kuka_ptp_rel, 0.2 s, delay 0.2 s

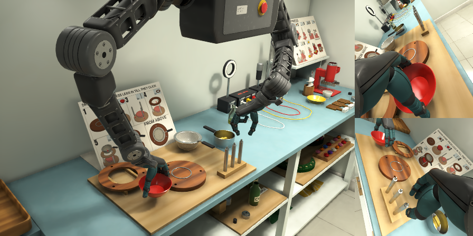R joints 8 52 -124 123 -58 -70 90, -35 -117 954, 0 1 -100, 77 64 0, 32, tips 15 23 125, 24 70 125, 7 70 125, -10 40 66. L joints -45 66 -39 105 -40 7 39, 25 285 862, 0 0 -100, -25 97 0, 96, tips 17 16 122, 21 -109 122, 4 -103 125, -13 -101 121. Torso joints 699. Base. Camera -708 892 1538, 66 -63 -41, -69 -73 2

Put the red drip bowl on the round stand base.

R: PTP_REL {A1 0.02, A2 0.11, A3 -0.03, A4 0.06, A5 -0.04, A6 0.01, A7 0.01}
R: GRIP(31.5)
L: PTP_REL {A1 13.84, A2 -1.67, A3 -14.96, A4 1.23, A5 6.75, A6 -6.15, A7 -3.49}
L: GRIP(91.8)
